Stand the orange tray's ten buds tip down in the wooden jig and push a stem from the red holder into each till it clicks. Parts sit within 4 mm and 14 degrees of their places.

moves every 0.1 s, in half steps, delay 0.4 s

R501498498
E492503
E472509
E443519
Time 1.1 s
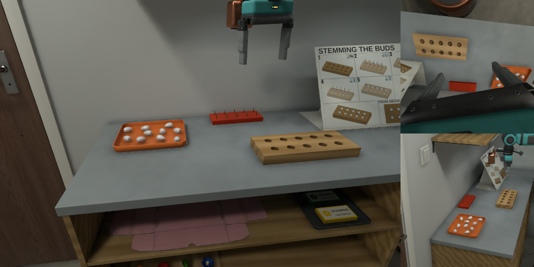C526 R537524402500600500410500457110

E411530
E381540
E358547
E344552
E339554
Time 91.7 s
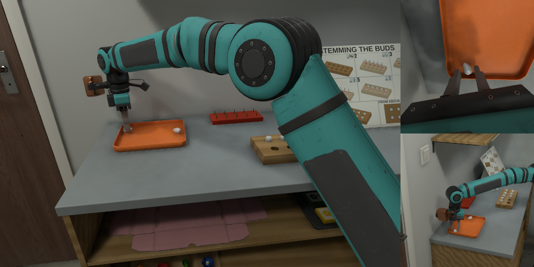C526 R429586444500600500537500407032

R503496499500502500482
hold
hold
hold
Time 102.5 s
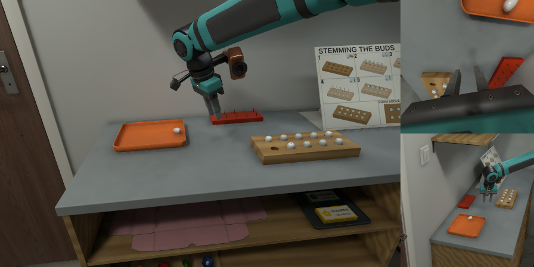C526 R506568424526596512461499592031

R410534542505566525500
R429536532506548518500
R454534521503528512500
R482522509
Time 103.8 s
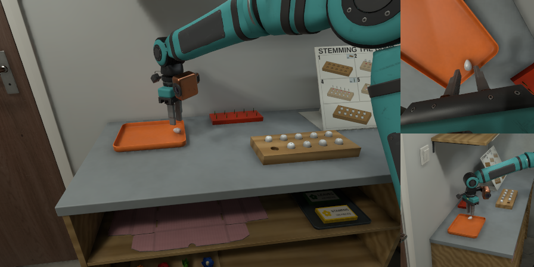C526 R475579439500600500543500590031

R503532501
R502526499
R504516499
hold
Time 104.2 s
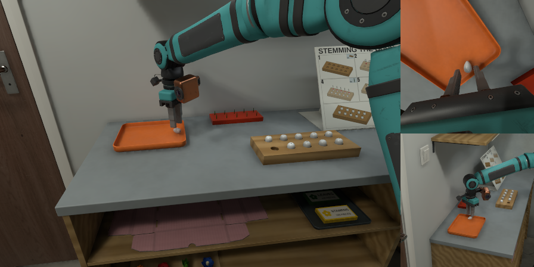C526 R475583440500600500537500593031

R502500499
hold
R502498499500500500483
R502496499
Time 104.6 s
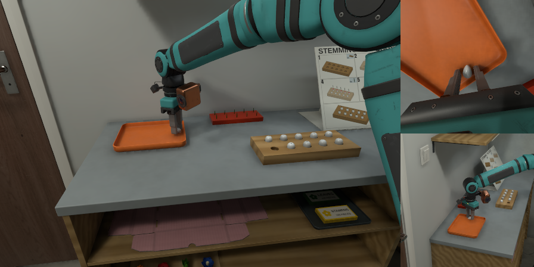C526 R475588440500600500535500594031

hold
hold
hold
hold
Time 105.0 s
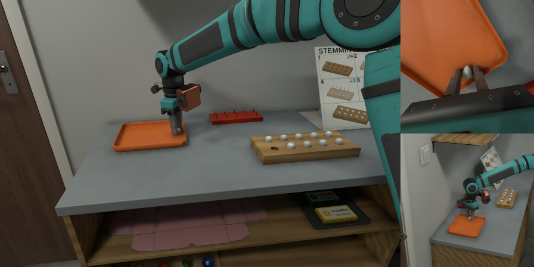C526 R475589440500600500535500594020

hold
hold
hold
R504496499
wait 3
R502492499500496500500
R502488499500492500500
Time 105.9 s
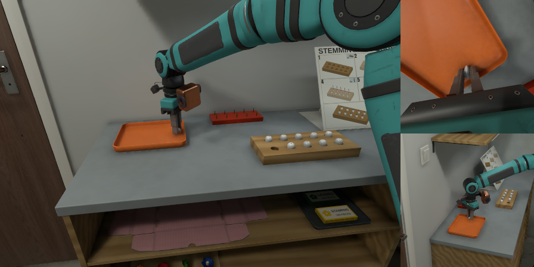C526 R475588440500600500535500594015

R499486498501478502500
R496488495501462502500
R494492494500448500500
R494494493500440500500
R493498493500436500500
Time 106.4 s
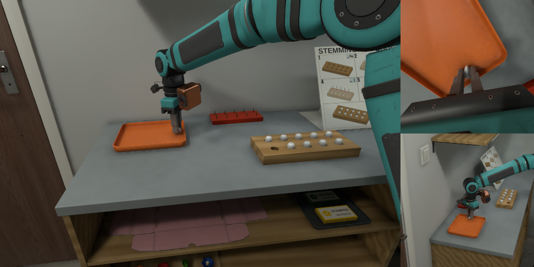C526 R475588440500600500533500594015

R494498492500434500500
R494500494500440500500
R495502495500448500500
R497506495502464501500
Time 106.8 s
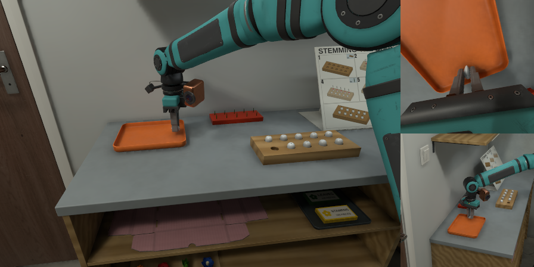C526 R474586439500600500505500600015

R499508496500480500516
R501506498500492500500
hold
hold
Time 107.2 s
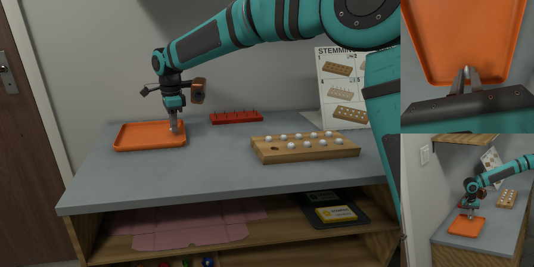C526 R472587438500600500463500593015

hold
R503496499
hold
hold
